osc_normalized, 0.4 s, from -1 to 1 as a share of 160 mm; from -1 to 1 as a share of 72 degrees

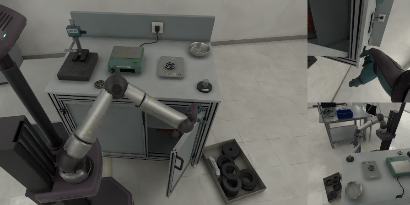R 694 225 436, 79 17 -59, -21 98 0, 64, tips 15 -7 124, 15 100 125, 6 43 74, -10 40 66, -21 39 59. Camera 345 -457 1341, 9 66 -74, 99 -13 0

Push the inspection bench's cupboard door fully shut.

[-0.043, -0.463, -0.321, -0.001, 0.000, 0.039, -0.33, 0.000, 0.000, 0.000, 0.000, 0.000, 0.000, 0.000, 0.000, 0.000, 0.000, 0.000, 0.000, 0.000, 0.000, 0.000]
